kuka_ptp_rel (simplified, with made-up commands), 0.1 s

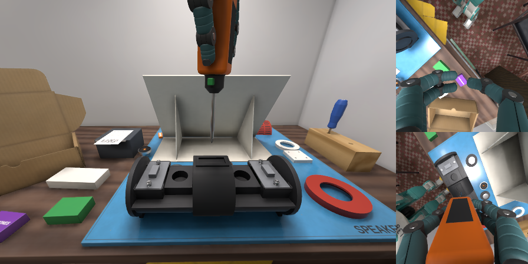R joints 104 49 -65 101 -74 100 -70, 414 -75 1100, -1 -1 -100, 83 -55 -1, 35, tips 0 -29 145, 12 24 146, -12 24 146. L joints 76 83 -57 132 98 -89 16, 336 252 997, 1 -1 -100, -63 77 -1, 15, tips 0 17 129, 12 -15 131, -12 -15 131. Torso joints 482. Base. Head -9 23. Camera 200 -15 1073, 91 -15 -39, -16 -99 0

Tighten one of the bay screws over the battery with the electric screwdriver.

R: PTP_REL {A1 0.93, A2 -3.84, A3 -0.37, A4 -1.73, A5 -0.48, A6 -0.38, A7 -1.44}
R: GRIP(20.5)
L: PTP_REL {A1 0.00, A2 0.06, A3 0.03, A4 -0.02, A5 0.02, A6 0.02, A7 -0.07}
L: GRIP(15.0)
